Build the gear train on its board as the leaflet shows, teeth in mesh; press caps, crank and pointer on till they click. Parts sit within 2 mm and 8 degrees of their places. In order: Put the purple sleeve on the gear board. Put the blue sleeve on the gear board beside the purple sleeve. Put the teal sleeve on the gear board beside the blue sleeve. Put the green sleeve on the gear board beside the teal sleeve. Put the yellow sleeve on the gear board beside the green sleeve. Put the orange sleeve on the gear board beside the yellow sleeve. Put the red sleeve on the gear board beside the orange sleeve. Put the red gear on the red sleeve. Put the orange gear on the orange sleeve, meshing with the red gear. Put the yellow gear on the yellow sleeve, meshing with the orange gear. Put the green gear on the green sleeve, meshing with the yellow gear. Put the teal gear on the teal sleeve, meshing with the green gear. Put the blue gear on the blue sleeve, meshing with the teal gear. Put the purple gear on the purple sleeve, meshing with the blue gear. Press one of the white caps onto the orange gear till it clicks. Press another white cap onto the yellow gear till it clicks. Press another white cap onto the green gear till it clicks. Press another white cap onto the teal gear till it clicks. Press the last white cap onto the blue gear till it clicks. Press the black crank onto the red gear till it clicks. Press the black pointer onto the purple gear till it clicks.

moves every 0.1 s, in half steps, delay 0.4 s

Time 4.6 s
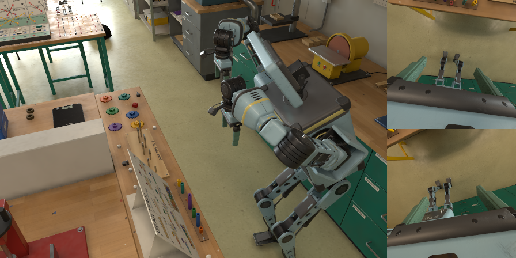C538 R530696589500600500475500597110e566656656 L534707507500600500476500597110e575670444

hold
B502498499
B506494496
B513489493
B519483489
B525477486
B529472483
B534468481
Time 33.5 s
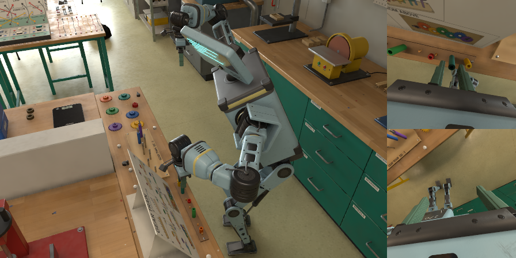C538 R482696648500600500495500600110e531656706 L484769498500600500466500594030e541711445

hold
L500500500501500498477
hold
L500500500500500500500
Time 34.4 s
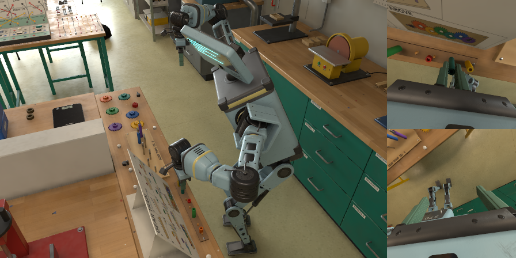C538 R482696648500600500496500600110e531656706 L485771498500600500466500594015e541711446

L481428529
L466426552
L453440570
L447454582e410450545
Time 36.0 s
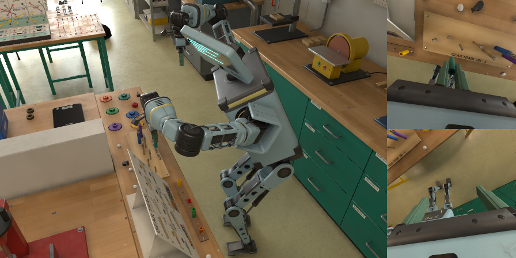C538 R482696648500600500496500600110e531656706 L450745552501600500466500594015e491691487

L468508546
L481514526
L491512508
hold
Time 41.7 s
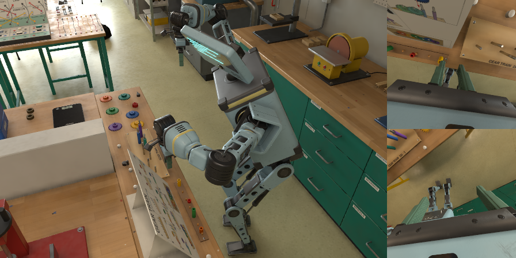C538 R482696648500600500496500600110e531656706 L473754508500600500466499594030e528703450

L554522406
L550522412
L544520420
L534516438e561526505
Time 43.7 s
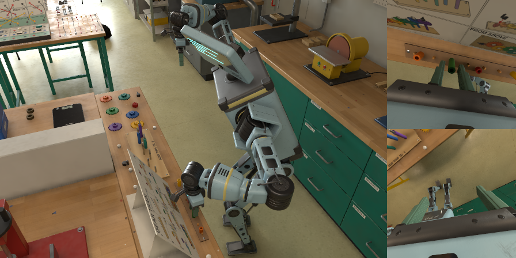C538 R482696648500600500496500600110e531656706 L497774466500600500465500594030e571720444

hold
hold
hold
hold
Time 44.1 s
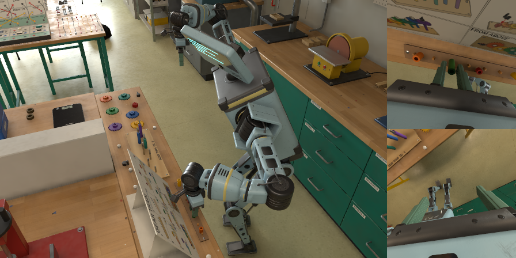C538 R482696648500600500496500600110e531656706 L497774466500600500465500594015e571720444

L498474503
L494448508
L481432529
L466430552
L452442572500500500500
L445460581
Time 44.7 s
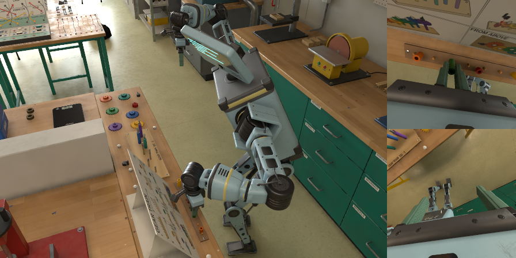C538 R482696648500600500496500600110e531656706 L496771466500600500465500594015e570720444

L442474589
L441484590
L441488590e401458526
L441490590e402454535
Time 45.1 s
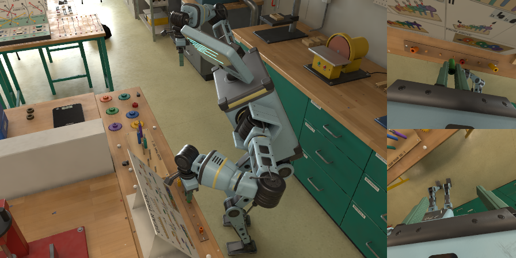C538 R482696648500600500496500600110e531656706 L489758478500600500465500594015e554713443

L441490590
L441492590
L441490590
L441492590
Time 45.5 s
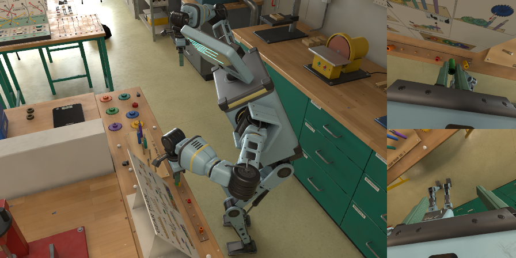C538 R482696648500600500495500600110e531656706 L476754497500600500465500594015e532704449

L441492590e417478568
L441490590e424476573
L441490590e430478578
L441492590
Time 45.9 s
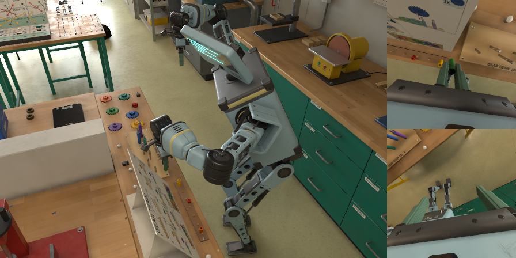C538 R482696648500600500496500600110e531656706 L463752517500600500465500594015e512699461

L440492592
L442490589500500503500
L448496581
L456502567
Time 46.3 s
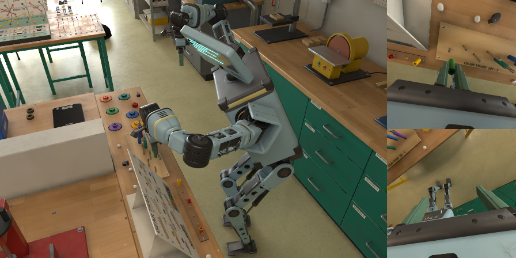C538 R482696648500600500496500600110e531656706 L451750537501600500465500594015e496694478

L470510545
L482516524
L491512508
L497504500
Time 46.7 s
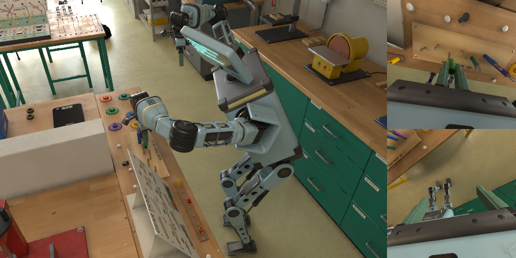C538 R482696649500600500496500600110e531656706 L440749553500600500465500594015e487694492

L500500500
hold
hold
hold
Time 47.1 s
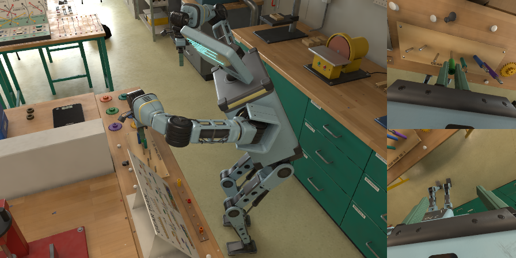C538 R482696648500600500495500600110e531656706 L436751560500600501465499594015e484696499

L500502500
L500506500
L500508500
L500508500
L500508500
L500508500
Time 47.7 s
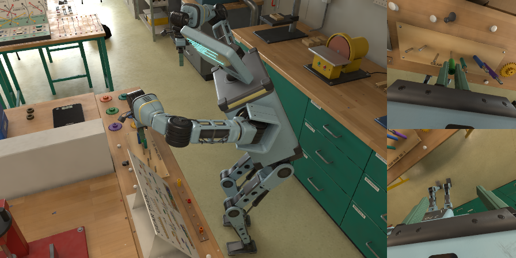C538 R482696648500600500496500600110e531656706 L436752560500600501465499594015e484696499

L500508500
hold
hold
hold
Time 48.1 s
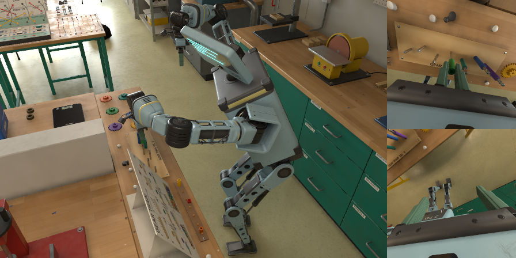C538 R482696648500600500496500600110e531656706 L436754560500600501465499594015e484697499

L500526500
L500554500e496520499
L500572500e496526499
L500570500
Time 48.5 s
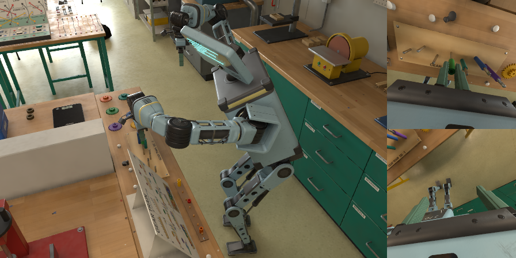C538 R482696648500600500496500600110e531656706 L436754560500600501465499594015e484697499

L501556498
L500536500500500500515
L500516500
hold
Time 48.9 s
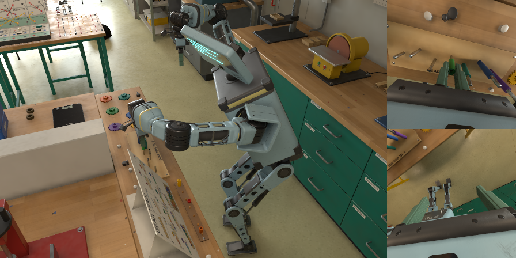C538 R482696648500600500496500600110e531656706 L436767560500600501465499594015e482703499

hold
hold
hold
L500468500
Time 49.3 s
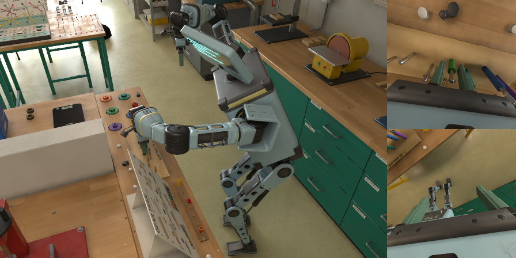C538 R482696648500600500496500600110e531656706 L436772560500600501465499594030e482705499

L501434498
L506408495
L516408485
L534426461
L552456439e542468429
L565484426e549484417
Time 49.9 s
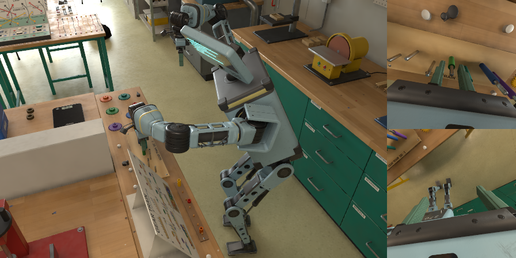C538 R482696649500600500496500600110e531656706 L436763560500600501465499594030e483700498

L569508424
L570524422
L567532423
L566536424
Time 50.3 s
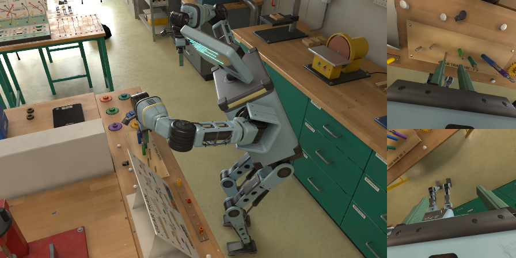C538 R482696649500600500496500600110e531656706 L444750550499600501465499594030e491694485

L567538425
L567538425e572524436
L566538427e578520441
L559534434e573524452
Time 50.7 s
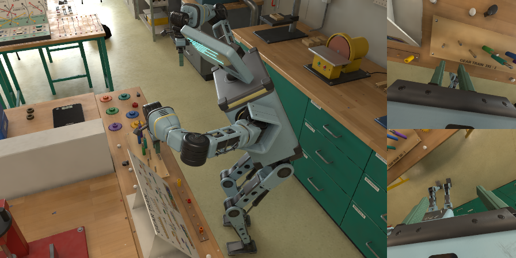C538 R482696649500600500496500600110e531656706 L457754536499600501465499594030e501697471

L553532442
L540522455
L528518469
L515508483
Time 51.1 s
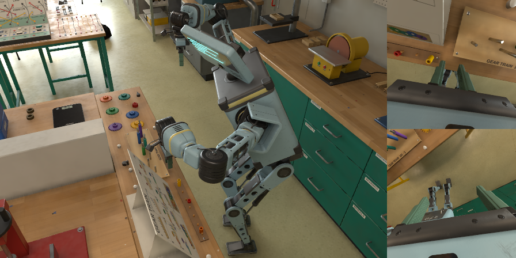C538 R482696648500600500496500600110e531657706 L473763518499600500465499594030e521704454

hold
hold
hold
L500516500
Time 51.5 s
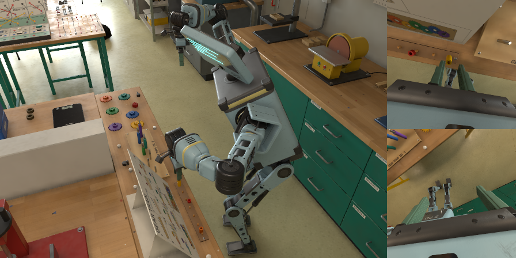C538 R482696648500600500496500600110e531656706 L480767509499600500465499594030e530708449

L500532500
L500540500
L500538500
L500530500
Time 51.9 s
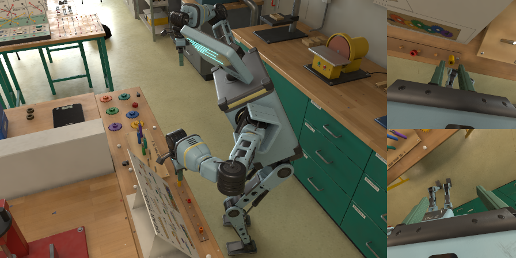C538 R482696649500600500496500600110e531656706 L480768509499600500465500594030e530708449

L500518500
hold
L500502500
L500500500500500500477
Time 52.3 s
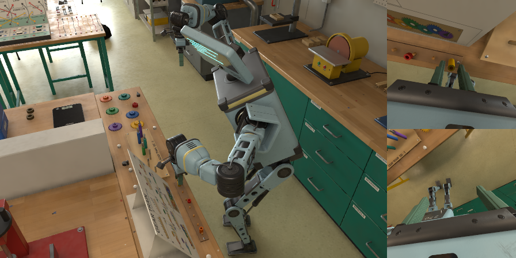C538 R482696648500600500496500600110e531656706 L481776509500600500465500594030e529710449

hold
hold
hold
hold
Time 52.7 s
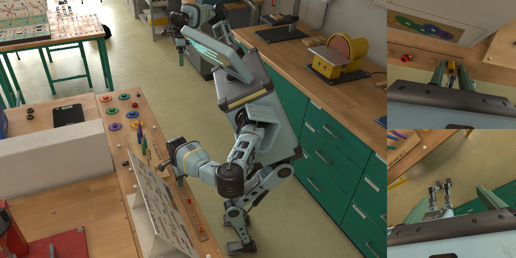C538 R482696648500600500496500600110e531656706 L480777509499600500465500594030e529711449

hold
L497472500
L492444507
Re502500501 L477428528e467464518
L459430549e439456535
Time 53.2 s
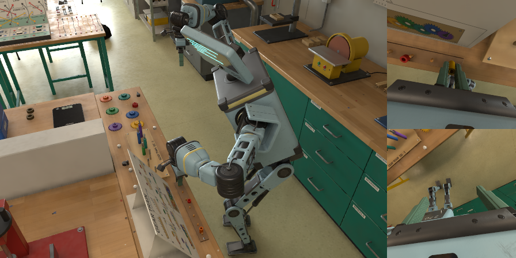C538 R482696648500600500496500600110e531656706 L481777509500600500465500594015e529711449

L441440566e420454551
L433458577e411462563
L429472582
L428482581
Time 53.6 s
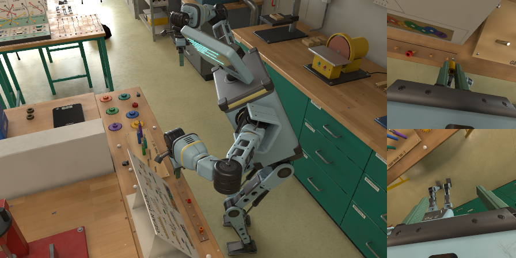C538 R482696648500600500496500600110e531656706 L476764515499600500465500594015e523704453

L427488583
L428488584
L437494575
L446500562e456494567
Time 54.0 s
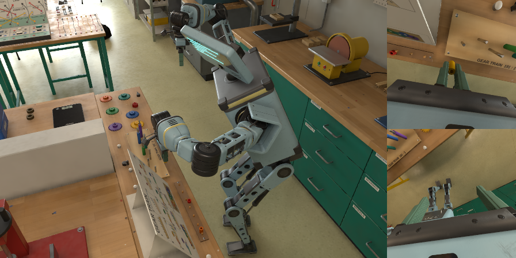C538 R482696648500600500496500600110e531656706 L461757532500600500465500594015e504698467

L462510541
L478516523
L490512510
L497504500
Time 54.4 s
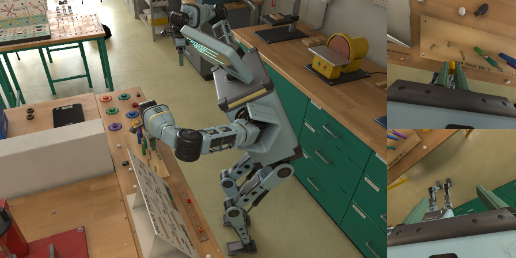C538 R482696649500600500496500600110e531656706 L448755548501600500465500594014e491697484

hold
hold
hold
hold
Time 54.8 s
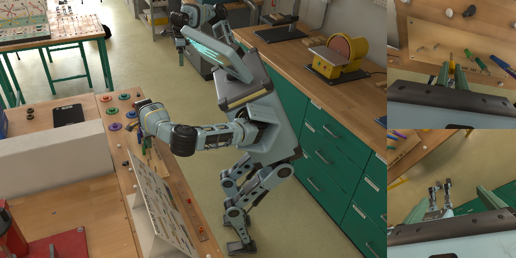C538 R482696648500600500495500600110e531656706 L445758551500600500465500594015e489697488

L500502500
L500504500
L500506500
L500508500
L500510500
L500510500
L500508500
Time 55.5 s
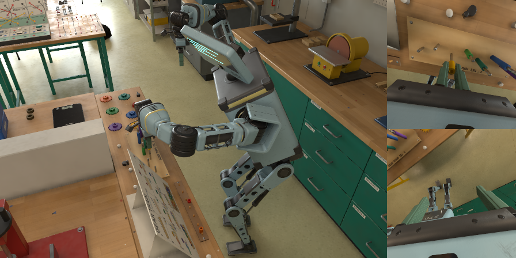C538 R482696648500600500496500600110e531656706 L445758551500600500465499594015e489698487

hold
hold
hold
L500522500
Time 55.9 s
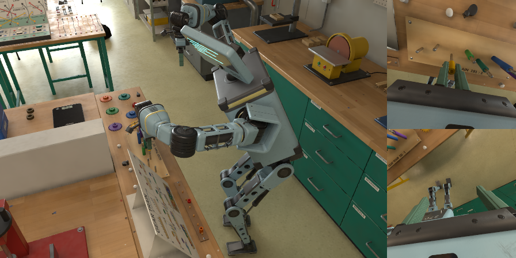C538 R482696648500600500496500600110e531656706 L445760551500600500465500594015e489699487

L500546500
L500560500
L500558500499500502500
L500544500
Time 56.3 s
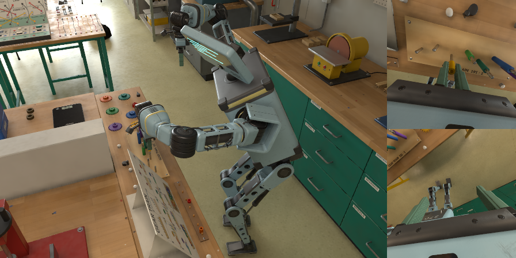C538 R482696649500600500496500600110e531656706 L444762551500600501465499594015e488700487

L500530500500500500515
L500514500
hold
hold
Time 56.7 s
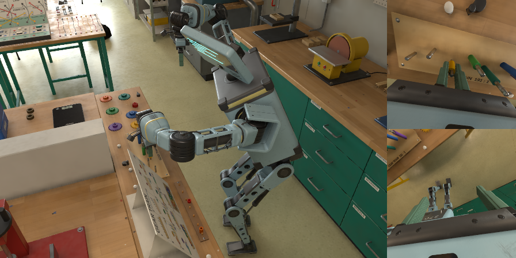C538 R482696648500600500496500600110e531656706 L444774551499600500465500594015e487705488

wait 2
L500466500e504478498
L501430498e508462496
L506406492e514454488
L514406478e523454479
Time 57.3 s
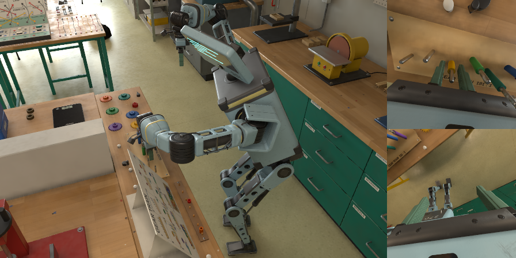C538 R482696648500600500496500600110e531656706 L445775551500600500465500594030e487707488

L527424450
L542448426
L550468412
L554490406
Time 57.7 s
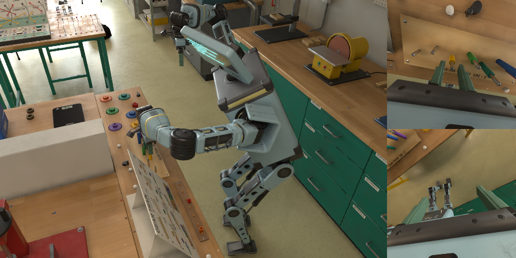C538 R482696649500600500495500600110e531656706 L445760550499600500465500594030e490697485

L556508404e573512425
L554516406e578518428
L553520408e581526433
L553522408e588528438
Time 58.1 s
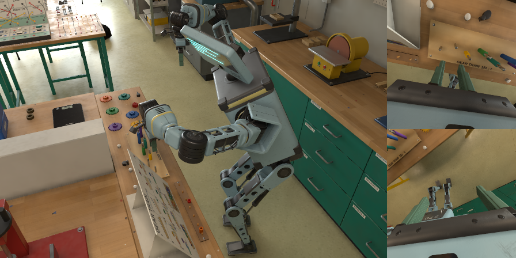C538 R482696648500600500495500600110e531656706 L453750537499600500465500594030e499695474

L553524408
L552522409
L554524406
L553524408
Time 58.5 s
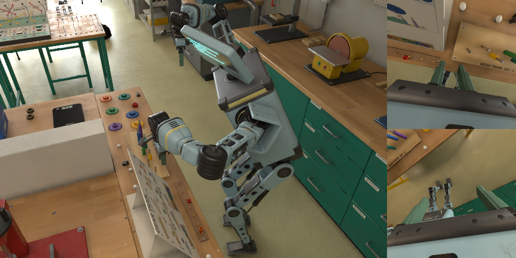C538 R482696649500600500496500600110e531656706 L466754513499600500465500594030e521701455

L553524408
L553524408
L553524408
L553522408
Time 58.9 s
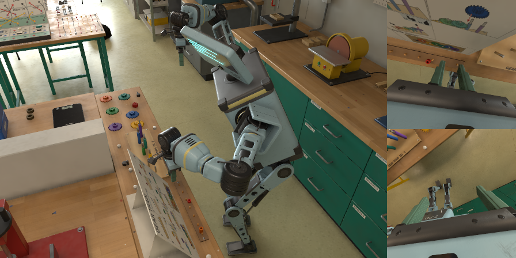C538 R482696648500600500496500600110e531656706 L477759494499600500465500594030e541710446

L553522408
L552522409501500498500
L549522414e566528511
L543520422e559526511
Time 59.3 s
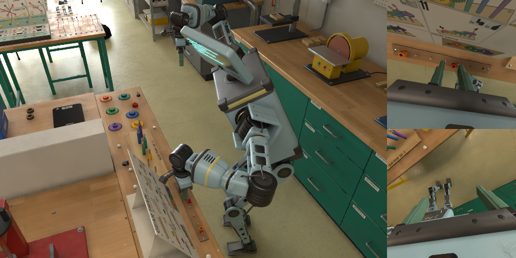C538 R482696648500600500496500600110e531656706 L489764474499600500465500594030e562717443

L533516442e540518510
L525512459
L511504478
hold
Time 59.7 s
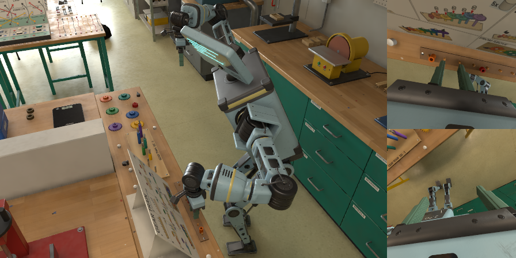C538 R482696648500600500495500600110e531656706 L499768454500600501465499594030e577723445

hold
hold
hold
L500520500
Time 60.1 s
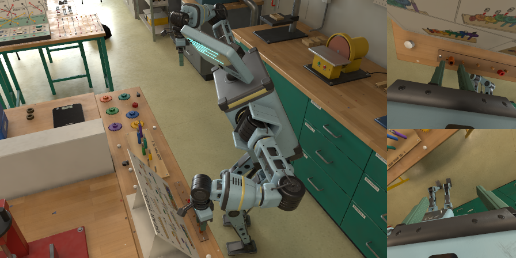C538 R482696648500600500496500600110e531656706 L504770447500600501465500594030e581724446

L499540502
L502540501
L500526500
L500514500
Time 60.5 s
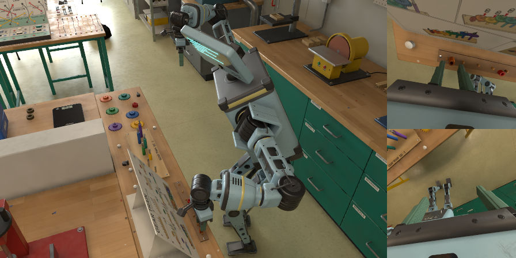C538 R482696649500600500496500600110e531656706 L504772447500600500465500594030e581724446

hold
hold
L500500500499500502477
hold
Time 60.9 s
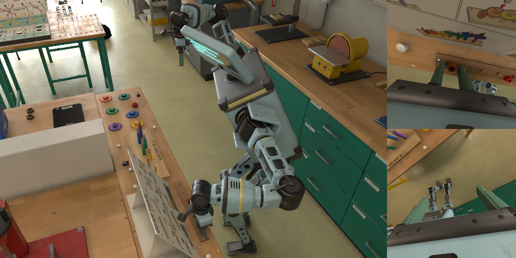C538 R482696648500600500496500600110e531656706 L504778447500600500465500594030e581724446

L500500500500500500500
hold
hold
hold
